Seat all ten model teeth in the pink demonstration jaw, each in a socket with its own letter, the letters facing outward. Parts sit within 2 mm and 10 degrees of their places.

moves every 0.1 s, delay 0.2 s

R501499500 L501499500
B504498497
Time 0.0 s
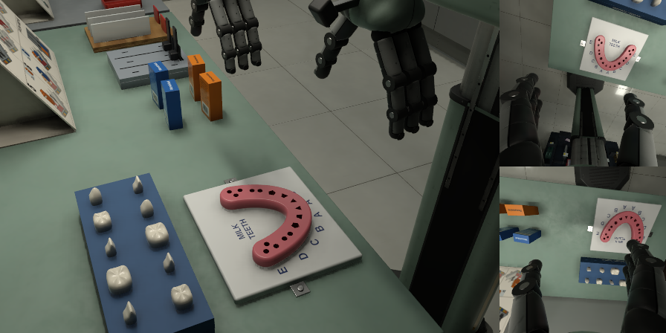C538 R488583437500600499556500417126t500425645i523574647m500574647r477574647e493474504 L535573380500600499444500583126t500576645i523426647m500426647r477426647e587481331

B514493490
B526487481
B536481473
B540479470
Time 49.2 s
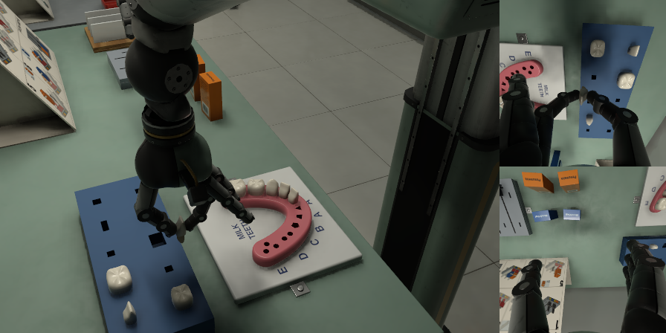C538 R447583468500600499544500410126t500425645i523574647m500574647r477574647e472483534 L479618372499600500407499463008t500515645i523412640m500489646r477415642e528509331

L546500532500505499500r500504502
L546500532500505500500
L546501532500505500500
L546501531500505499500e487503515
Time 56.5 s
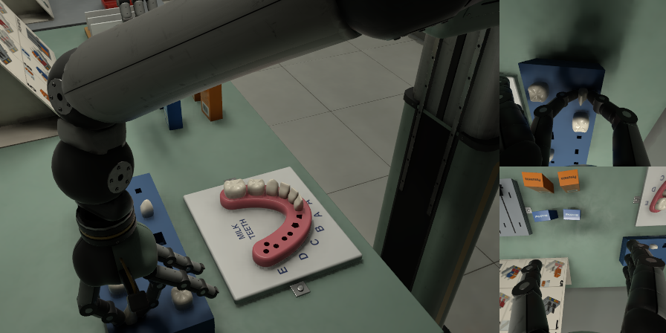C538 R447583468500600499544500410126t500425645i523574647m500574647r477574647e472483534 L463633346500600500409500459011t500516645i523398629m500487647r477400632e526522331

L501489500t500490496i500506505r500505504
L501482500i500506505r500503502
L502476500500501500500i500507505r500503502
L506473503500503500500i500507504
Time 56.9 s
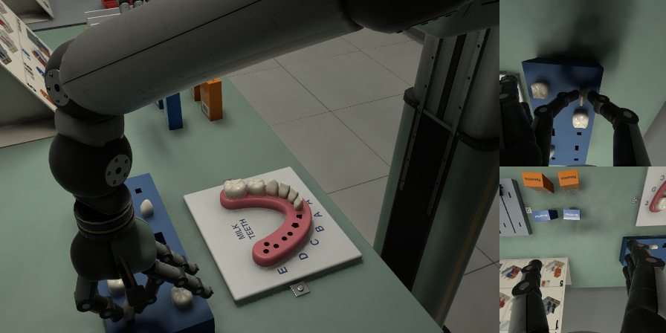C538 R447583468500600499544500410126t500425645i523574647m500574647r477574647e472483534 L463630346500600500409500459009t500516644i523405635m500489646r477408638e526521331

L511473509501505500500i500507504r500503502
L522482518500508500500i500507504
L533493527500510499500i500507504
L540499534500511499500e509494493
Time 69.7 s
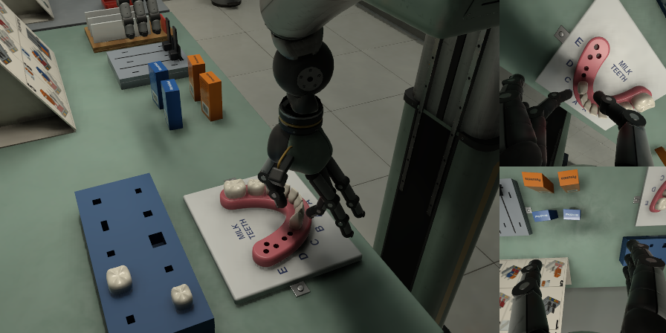C538 R447583468500600499544500410126t500425645i523574647m500574647r477574647e472483533 L518628393502600499411502545033t500526645i523408638m500476646r477406636e524516334

L476492474500482500500
L470500469500480500500r500499499
L466501465500479501500r500499499e514499488
L465500464499479501500r500498498e511501490
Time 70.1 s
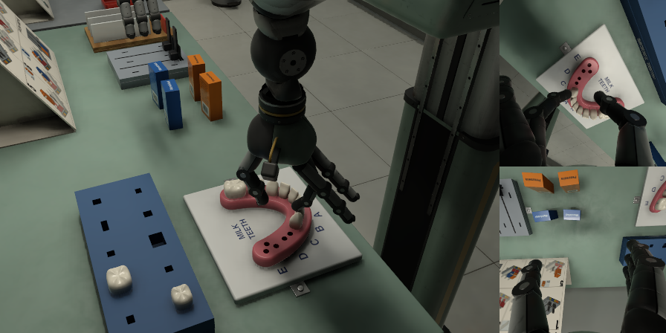C538 R447583468500600499544500410126t500425645i523574647m500574647r477574647e472483533 L510621384502600500403502524034t500527645i523398630m500475646r477399630e531509328

L465499465499479501500e508503492
L465499465500479501500e505503495
L467500466500480501500
L469500469500480501500
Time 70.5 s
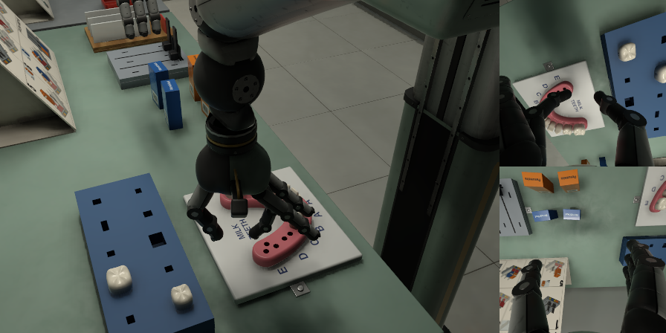C538 R447583468500600499544500410126t500425645i523574647m500574647r477574647e472483533 L494621368501600500400501492034t500527645i523398630m500475646r477399631e536510323

L473501473500481501500
L481506480499485501500
L489512488499491500500
L496519495
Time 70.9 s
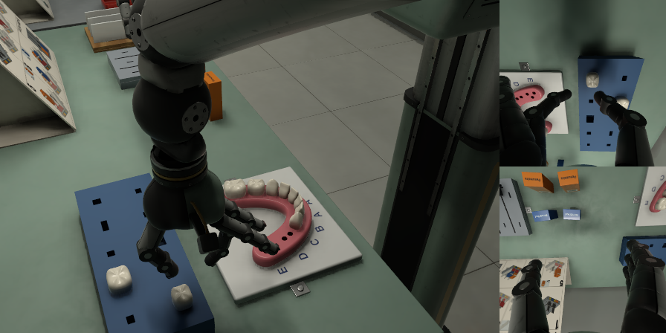C538 R447583468500600499544500410126t500425645i523574647m500574647r477574647e472483534 L481622355500600501407500463034t500527645i523398630m500475646r477399631e537512322

L499522499500499501500
L501519500
L501512499
L502505500
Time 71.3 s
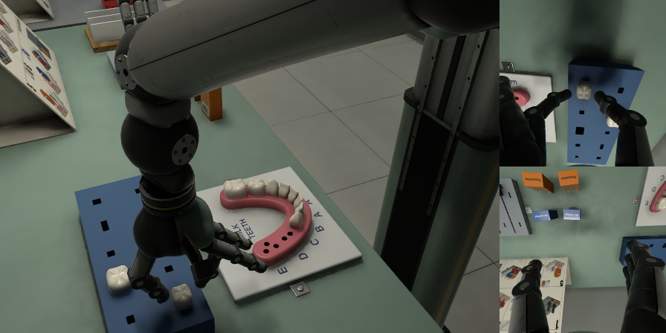C538 R447583468500600499544500410126t500425645i523574647m500574647r477574647e472483534 L479630353500600500409500458034t500527645i523398630m500475646r477399631e535518323

hold
hold
hold
L500501500t500497500m500503500r500498498
Lt500493500m500506500
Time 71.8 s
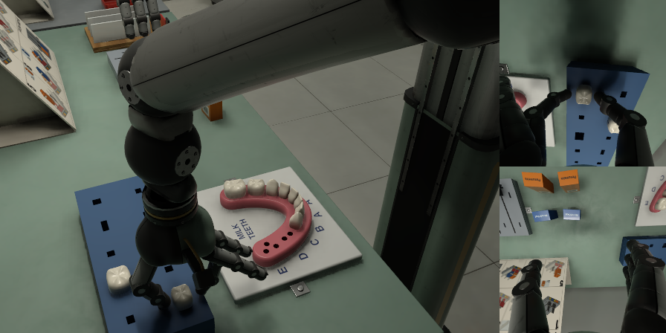C538 R447583468500600499544500410126t500425645i523574647m500574647r477574647e472483534 L479632353500600500409500458034t500527645i523398630m500475646r477399631e534520323

L501501500t500495500m500509500
Lt500495500m500504500
Lt500495500m500504500
Lt500499500m500501500
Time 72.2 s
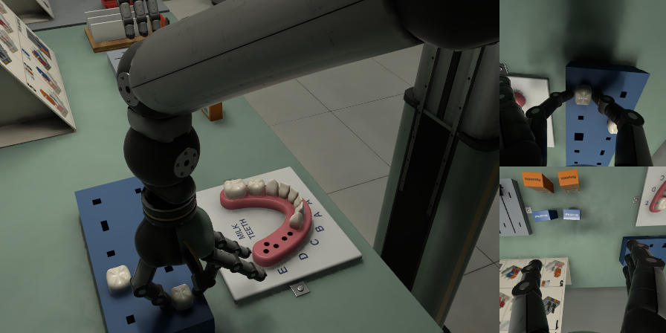C538 R447583468500600499544500410126t500425645i523574647m500574647r477574647e472483534 L479633353500600500409500458025t500522645i523398630m500480646r477400631e534520324

Lt500496499i500502501m500507498r500499499
L501499500t500493497i500506505m500512495r500502502
L501497500t500491496i500506505m500515494r500505504
L501493500i500506505r500507505
L501489500t500491497i500506505m500514495r500507505
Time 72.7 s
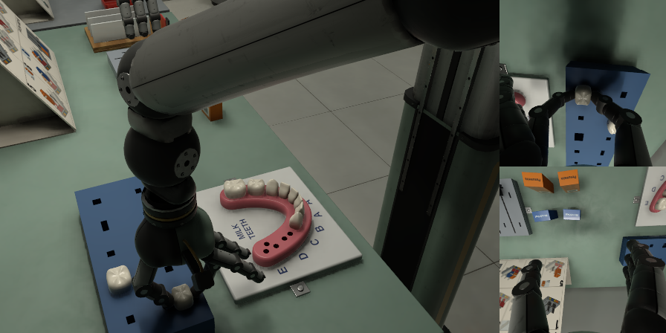C538 R447583468500600499544500410126t500425645i523574647m500574647r477574647e472483534 L479633353500600500409500458020t500520645i523401632m500483646r477401633e534520324

L501482500i500507505r500507505e501487501
L502476500500501500500i500507504r500507504
L506472503500506500500i500507504r500506504
L511474509500513499500i500507504r500505503
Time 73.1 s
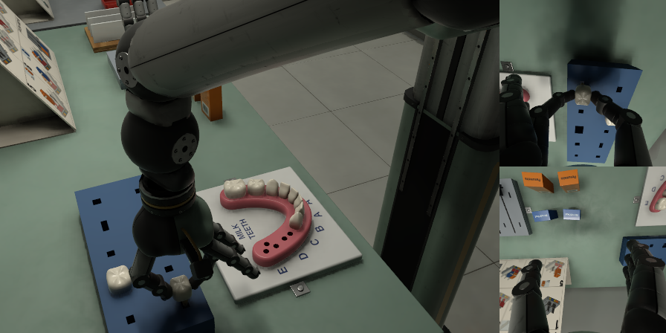C538 R447583468500600499544500410126t500425645i523574647m500574647r477574647e472483534 L479627353499600500409500459019t500520644i523409638m500483646r477410639e535517323

L520483518500522500500i500507504r500505503
L530494526500528500500i500507504r500503501
L538499533500531500500
L540500536500531500500i500503501r500502501e498493503
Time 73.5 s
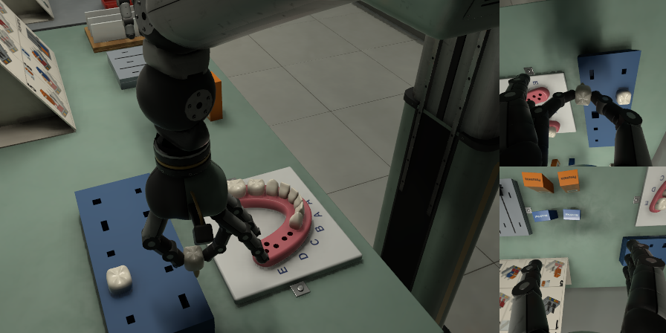C538 R447583468500600499544500410126t500425645i523574647m500574647r477574647e472483534 L485619359500600500402500482019t500520644i523417643m500483646r477416643e538510322

L542501538501532500500r500504502e494493507
L541501537501532500500
L539501535500532500500i500501500r500502501
L535502531500530500500
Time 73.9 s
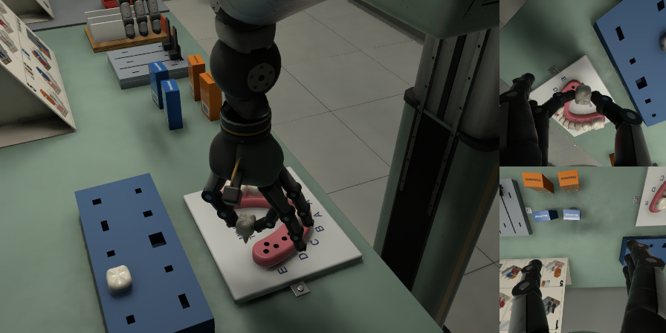C538 R447583468500600499544500410126t500425645i523574647m500574647r477574647e472483533 L502619375500600500405500530019t500520644i523421645m500483646r477420644e537506324

L524508521500522500500
L514514512501513499500
L508519505501506499500
L503520501
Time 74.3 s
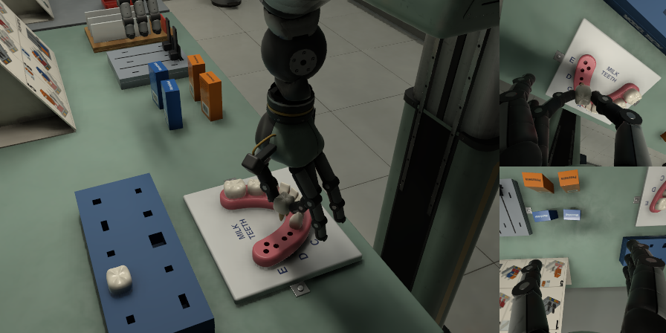C538 R447583469500600499544500410126t500425645i523574647m500574647r477574647e472483533 L514622386500600500423500564019t500520644i523422645m500483646r477421645e532507328

L502515500
L501507499
hold
L501500500
